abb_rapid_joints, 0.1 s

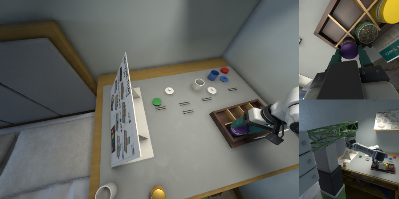R joints 111 85 -113 143 68 -81 68, 552 -255 94, 0 0 -100, -55 -83 0, 53. Torso joints 434. Base. Head -12 58. Camera 510 181 541, 52 -11 -85, -21 -98 0
MoveAbsJ [111.1,84.5,-113.1,142.6,68.2,-80.7,67.8], vmax, fine, tool0;
g_MoveTo 53.5;
Set_torso [434.2];
Set_base [0.0,0.0,0.0];
Set_head [-11.9,58.0];

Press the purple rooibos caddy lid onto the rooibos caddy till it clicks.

g_MoveTo 68.5;
